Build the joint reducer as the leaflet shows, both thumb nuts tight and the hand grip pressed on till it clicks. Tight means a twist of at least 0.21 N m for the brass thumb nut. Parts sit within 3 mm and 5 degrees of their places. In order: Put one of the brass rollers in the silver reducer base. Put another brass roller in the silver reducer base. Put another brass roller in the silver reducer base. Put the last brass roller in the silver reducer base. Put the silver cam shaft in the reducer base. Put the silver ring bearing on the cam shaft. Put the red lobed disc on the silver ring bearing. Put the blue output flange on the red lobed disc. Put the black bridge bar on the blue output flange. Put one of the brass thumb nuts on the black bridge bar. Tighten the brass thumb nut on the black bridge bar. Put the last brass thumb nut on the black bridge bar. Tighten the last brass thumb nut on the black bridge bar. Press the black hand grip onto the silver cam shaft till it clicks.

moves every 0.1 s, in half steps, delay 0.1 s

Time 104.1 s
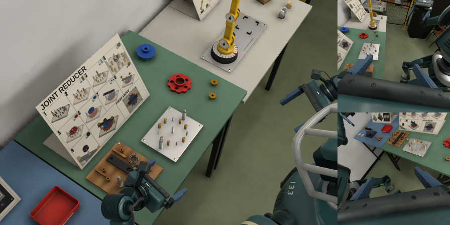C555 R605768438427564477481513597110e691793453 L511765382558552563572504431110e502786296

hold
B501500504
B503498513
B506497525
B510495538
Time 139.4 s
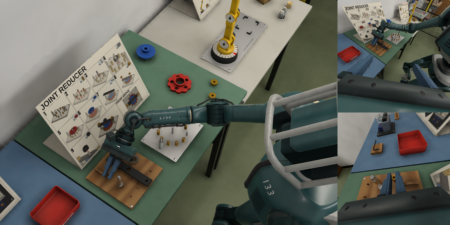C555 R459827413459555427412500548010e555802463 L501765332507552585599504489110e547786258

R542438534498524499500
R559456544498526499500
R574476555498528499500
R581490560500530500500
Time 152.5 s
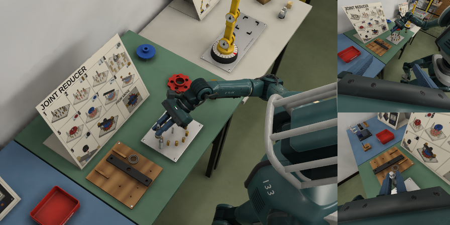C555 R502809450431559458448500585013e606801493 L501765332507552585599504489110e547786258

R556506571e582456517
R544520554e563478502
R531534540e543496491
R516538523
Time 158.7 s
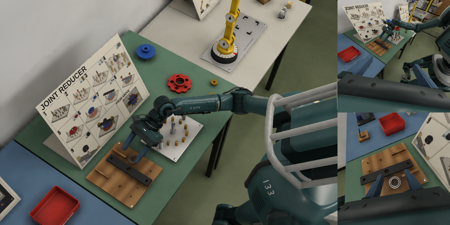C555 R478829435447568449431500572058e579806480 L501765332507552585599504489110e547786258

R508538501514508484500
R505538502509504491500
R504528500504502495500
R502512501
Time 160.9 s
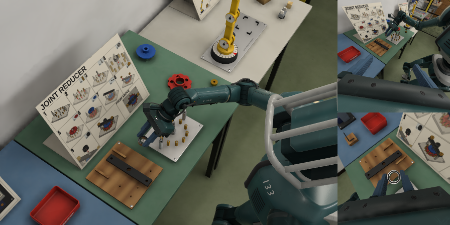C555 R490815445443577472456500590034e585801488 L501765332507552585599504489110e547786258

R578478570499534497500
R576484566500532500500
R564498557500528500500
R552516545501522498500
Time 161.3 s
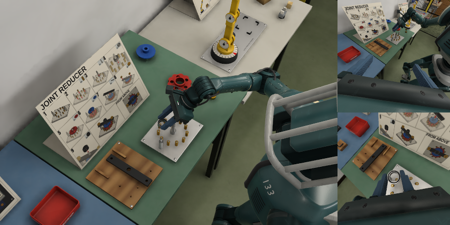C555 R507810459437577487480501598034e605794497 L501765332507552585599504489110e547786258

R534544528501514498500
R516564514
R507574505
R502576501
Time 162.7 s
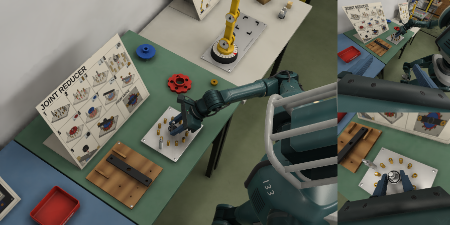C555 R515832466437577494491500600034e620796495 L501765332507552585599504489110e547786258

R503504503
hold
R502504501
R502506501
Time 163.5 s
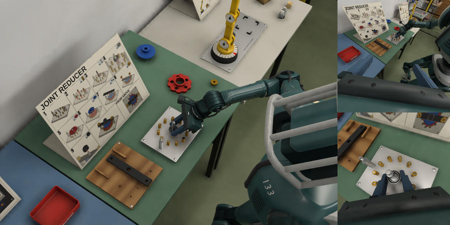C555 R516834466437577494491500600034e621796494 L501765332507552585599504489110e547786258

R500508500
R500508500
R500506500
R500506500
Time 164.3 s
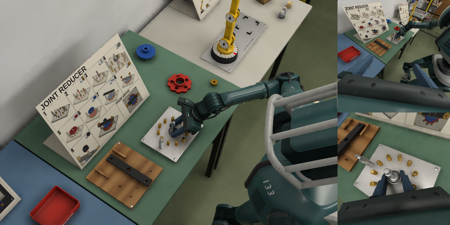C555 R515836466437577494491501600034e622797494 L501765332507552585599504489110e547786258

R500500500
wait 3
R500500500500500500514
R500500500500500500509
hold
hold
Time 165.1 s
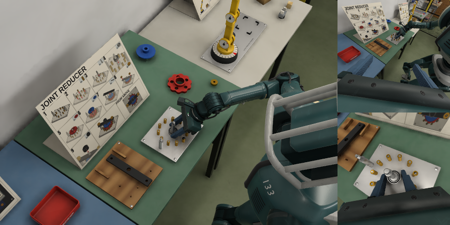C555 R515836466437577494491501600043e622797494 L501765332507552585599504489110e547786258

R500492500
R500470500
R499442502499502502500
R498418504500508504500
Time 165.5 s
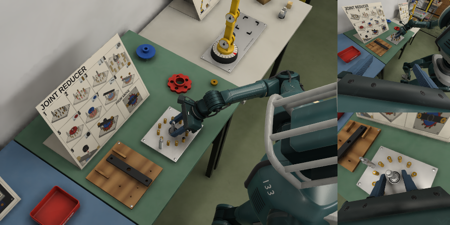C555 R515832466437577494491501600043e621796494 L501765332507552585599504489110e547786258

R499404513502512505525
R499402526501514507500
R503408543501514507500
R506420562501514507500
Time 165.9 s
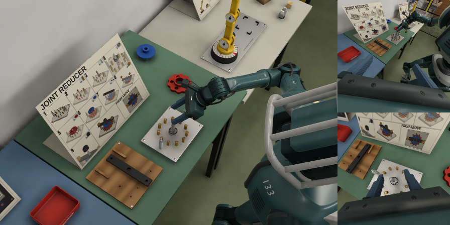C555 R516811470433574501500500600060e620790499 L501765332507552585599504489110e547786258

R507436578501514507500
R508456591501514507500
R510472601501514507500
R511488603501516507500
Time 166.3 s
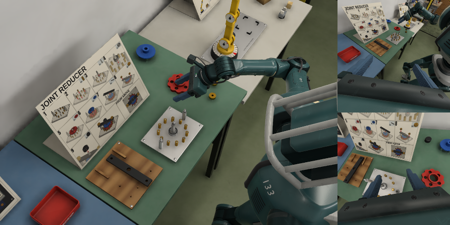C555 R518798488429570508511499599068e625784500 L501765332507552585599504489110e547786258

R511500603503516508500
R511512603503514508500
R512526602503514508500
R511542593501514507500
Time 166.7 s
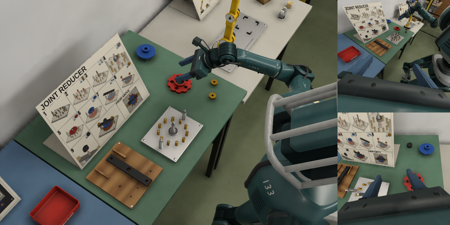C555 R520799511426566517521499598068e630790496 L501765332507552585599504489110e547786258

R510560577501514507500
R507576558503516508500
R505586539504514506500
R503582519502512505500
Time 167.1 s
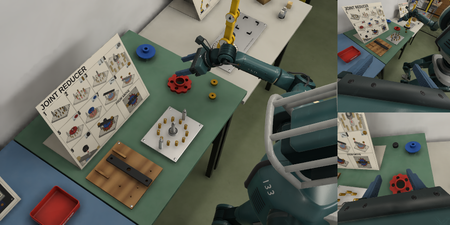C555 R522813527425561526532500595068e633797490 L501765332507552585599504489110e547786258

R501568507500510504500
R500550500
R499532497
R500514500
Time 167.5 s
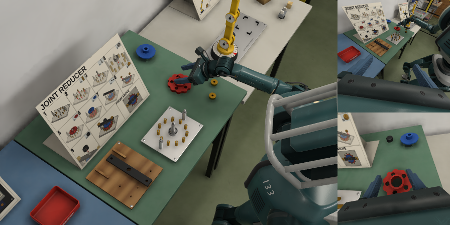C555 R522826529425559530537500593068e633804484 L501765332507552585599504489110e547786258

R500504500
hold
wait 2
R500514500500500500492
R499528502
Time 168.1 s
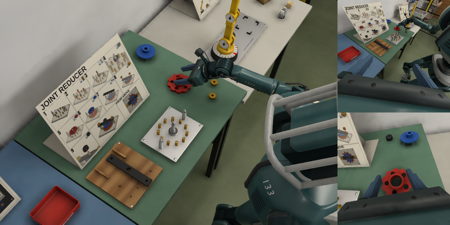C555 R522828529425559530537500593068e633804484 L501765332507552585599504489110e547786258

R499534502
R500532500
R498522499
R500510500
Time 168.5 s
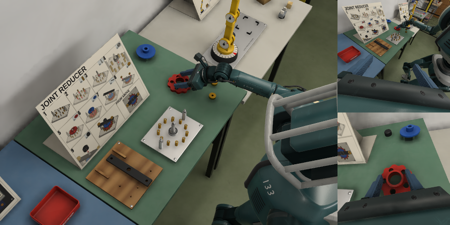C555 R522835529425559530537500593060e632806482 L501765332507552585599504489110e547786258

hold
hold
R500500500502500501460
R500500500500500500460
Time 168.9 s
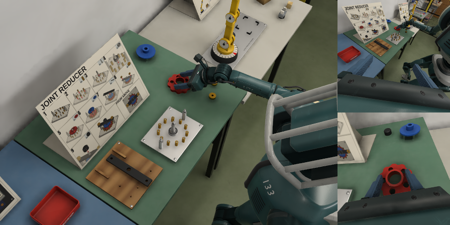C555 R522835529425559530537500593059e632807482 L501765332507552585599504489110e547786258

R500500500500500500460
R500500500500500500460
R500500500500500500490
R500500500500500500490
R500500500500500500490
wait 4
R499474497500498500500
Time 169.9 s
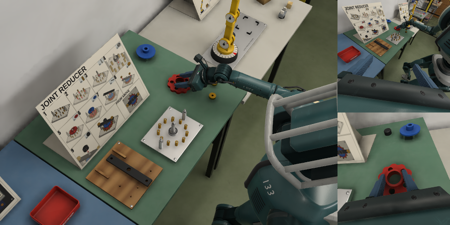C555 R522836529425559530537500593046e632807482 L501765332507552585599504489110e547786258

R497446492500494500500
R496424474500488500500
R494418454500484500500
R493428431500482500500
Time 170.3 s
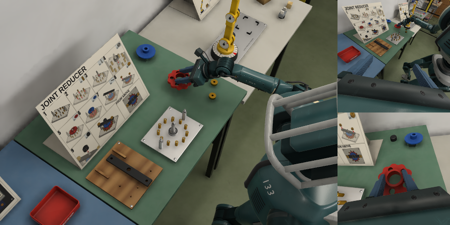C555 R522823525424559525531500595046e634803485 L501765332507552585599504489110e547786258

R490442415499480502500
R488460403499480502500e504490506
R487472396500480500500
R488478394500480500500
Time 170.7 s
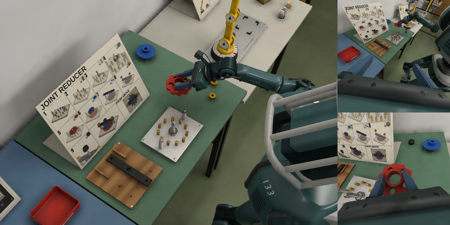C555 R519812505420559514517500599046e635800487 L501765332507552585599504489110e547786258

R488478394497480501500
R487480396497480501500
R489482397500480500500
R490492408500482500500e479500508
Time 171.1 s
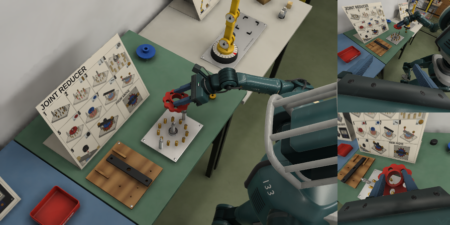C555 R517808482419559502502500600046e633800488 L501765332507552585599504489110e547786258

R493508422500484500500e484504502
R495530447499488502500e496514489
R498548471e508520482
R499564487e516522474
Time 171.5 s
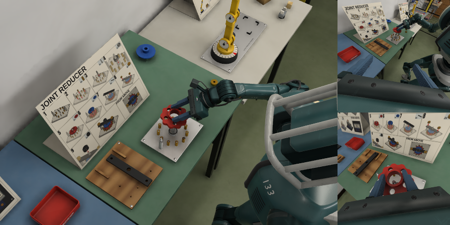C555 R515812467419559494492500600046e629802488 L501765332507552585599504489110e547786258

R502568495500498500500e518520473
R503558499e516514479
R502540501
R500520500
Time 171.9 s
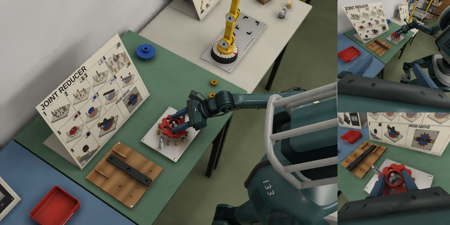C555 R515825466419559493491500600046e633806482 L501765332507552585599504489110e547786258

hold
hold
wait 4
R500500500
R499502502
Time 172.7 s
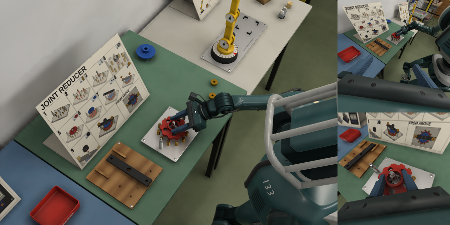C555 R515826466419559493491500600046e633807482 L501765332507552585599504489110e547786258

R499504502
R500504500
R500506500
R500506500
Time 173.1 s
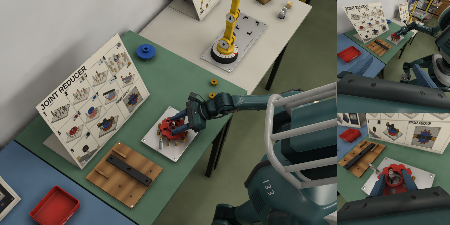C555 R515827466419559493491500600046e633807481 L501765332507552585599504489110e547786258

R500506500
R500506500
R500504500
R500504500
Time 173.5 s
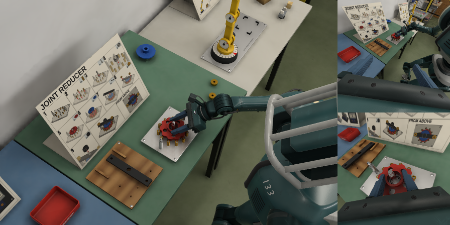C555 R515829466419559493491500600046e633807481 L501765332507552585599504489110e547786258

R500506500
R502506501
R502504501
R500504500
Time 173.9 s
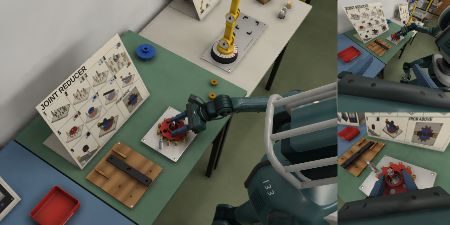C555 R515830466419559493491500600046e633808480 L501765332507552585599504489110e547786258

R500504500
R500504500
R500506500
R500508500
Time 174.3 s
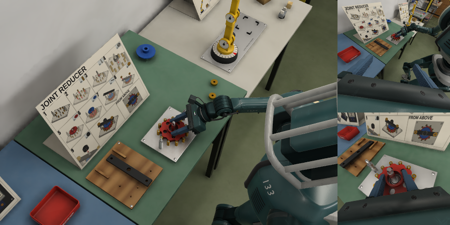C555 R515831466419559493491500600046e634808480 L501765332507552585599504489110e547786258

R500508500
R500506500
R501506498
R501508498
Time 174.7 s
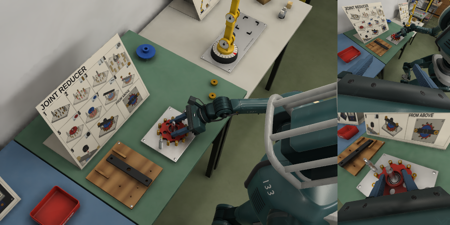C555 R515833467419559493491500600046e634808480 L501765332507552585599504489110e547786258

R500506500
R500500500
hold
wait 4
R500500500500500500515
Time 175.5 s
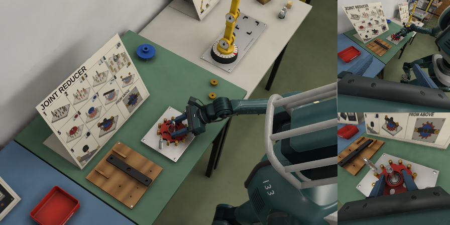C555 R515833466419559493491500600046e634809479 L501765332507552585599504489110e547786258

R500500500500500500508
hold
R500482500
R499454502
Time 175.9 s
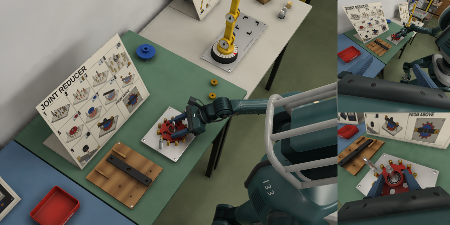C555 R515833466419559493491500600054e634809479 L501765332507552585599504489110e547786258

R498430510
R496416518499502502506
R492420538498506504500
R488434561500506504500
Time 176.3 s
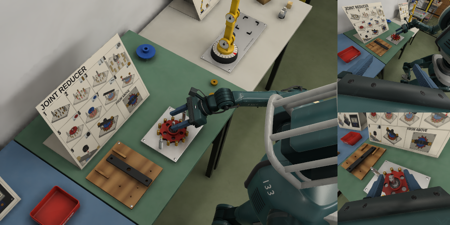C555 R515819468419558494492500600058e632805484 L501765332507552585599504489110e547786258

R488458582501506503500
R486476596500506504500
R485492603500506504500
R484502605500506504500
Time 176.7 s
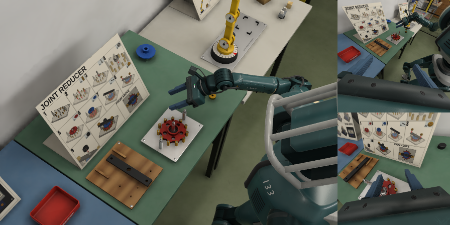C555 R512809485417556497497500600060e630798490 L501765332507552585599504489110e547786258

R486516601500506504500
R487530595500506504500e491488511
R489548580500506504500
R490566561501506503500
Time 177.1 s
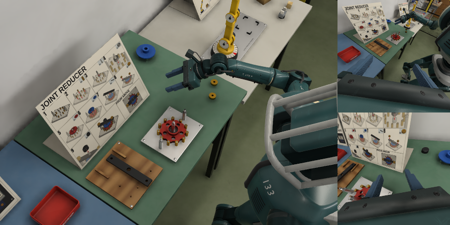C555 R509811507415553500501500600060e629795493 L501765332507552585599504489110e547786258

R494574539501504503500
R497574523501504503500
R500564509
R501546503499502502500
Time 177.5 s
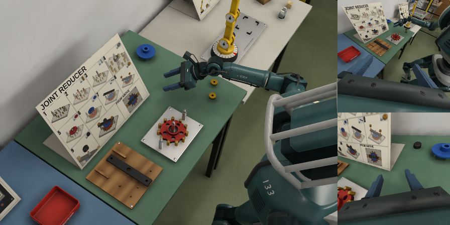C555 R507826518414551504504500600060e626799491 L501765332507552585599504489110e547786258

R500526500
hold
hold
hold
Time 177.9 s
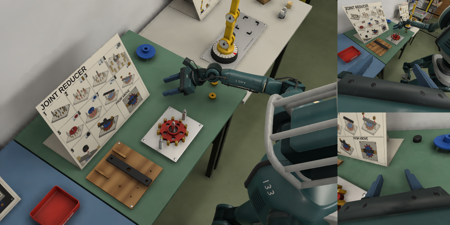C555 R507833518414550504505500600060e626802489 L501765332507552585599504489110e547786258

hold
R499478506500504500492
R496458514501510498500
R486452531501516498500
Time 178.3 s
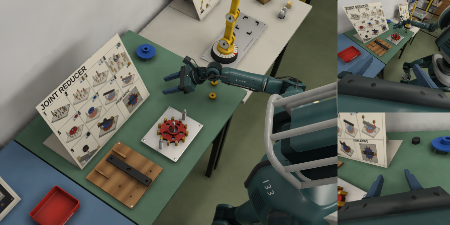C555 R507830519414550506508500600053e626801490 L501765332507552585599504489110e547786258

R475458550499524497500
R469470569499530497500
R464480580501534498500
R463486584501534498500
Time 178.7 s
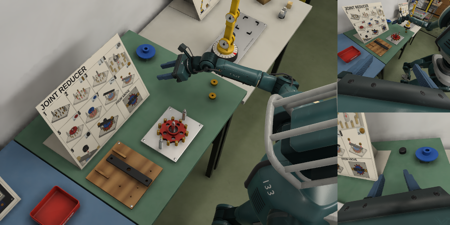C555 R502822531417552522526501596052e619800492 L501765332507552585599504489110e547786258

R463490584499534497500
R463490584499534497500
R463490584501534498500
R465490585501534498500
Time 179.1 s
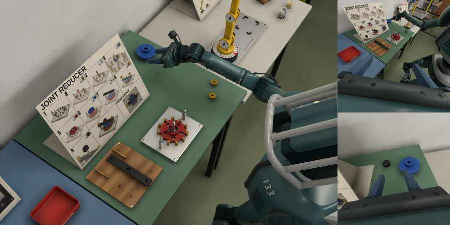C555 R494819550427553542550501586052e603802492 L501765332507552585599504489110e547786258

R466492581501532498500
R471502570501528498500
R476514555501524498500
R484524532501514498500e457474498
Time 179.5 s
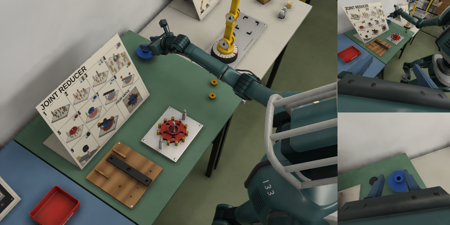C555 R488819567438554557569501573052e583797491 L501765332507552585599504489110e547786258

R492526514e484480506
R499518506e498492505
hold
hold
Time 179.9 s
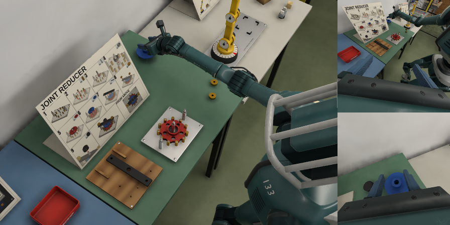C555 R486823570441555560571500570052e577793491 L501765332507552585599504489110e547786258

hold
hold
R502514501500500500491
R502530501
R501538498
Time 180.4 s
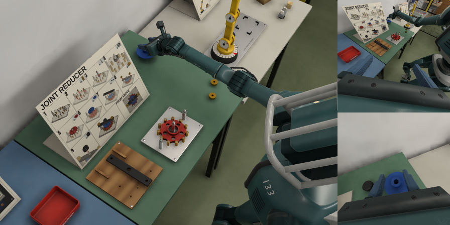C555 R486825570441555560572500570044e577794491 L501765332507552585599504489110e547786258

R501536498
R500524500
R500510500
R500502500
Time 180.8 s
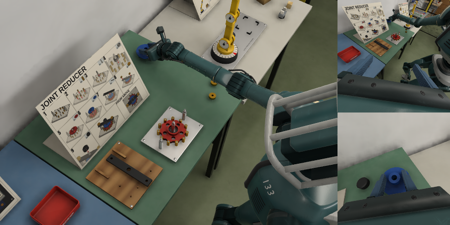C555 R486831570441554560571500570043e576795489 L501765332507552585599504489110e547786258

hold
R500500500
R500500500500500500460
R500500500500500500460
R500500500500500500460
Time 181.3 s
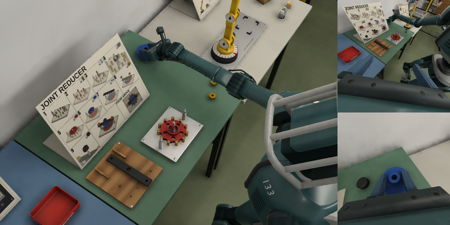C555 R486831570441555560571500570038e576795489 L501765332507552585599504489110e547786258

R500500500500500500466
hold
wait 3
R500474496500496500500
R502446490500490500500
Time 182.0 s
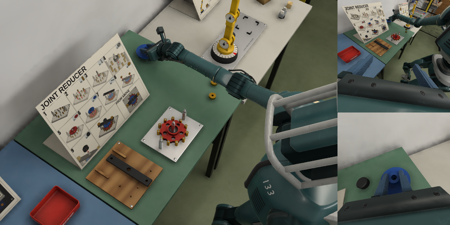C555 R486831570441555560571500570029e576795489 L501765332507552585599504489110e547786258

R507430475500484500500
R510432452500476500500
R516444428498472499500
R522460411498470499500
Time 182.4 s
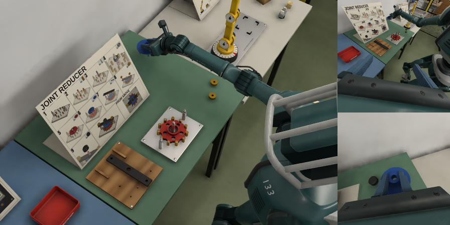C555 R488818564435554553563500578029e586795494 L501765332507552585599504489110e547786258

R527476400500468500500
R528486392499468502500
R529490390497468501500e574496506
R530492393498468499500e566492505
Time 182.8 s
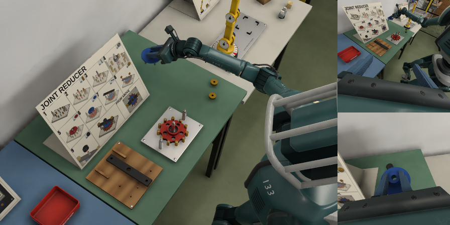C555 R493812543424554537543500590029e604795497 L501765332507552585599504489110e547786258

R529492395498468499500e559488504
R530490393497468501500
R530490393499468502500
R530490393500468500500
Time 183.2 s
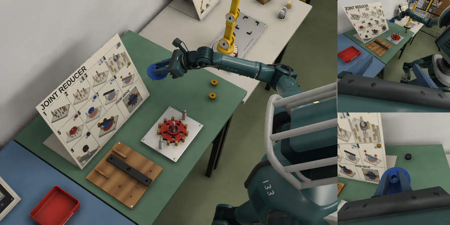C555 R499810519418555517521500598029e618792498 L501765332507552585599504489110e547786258

R531490391500468500500
R531490391497468501500
R532490394497468501500
R532490394500468500500
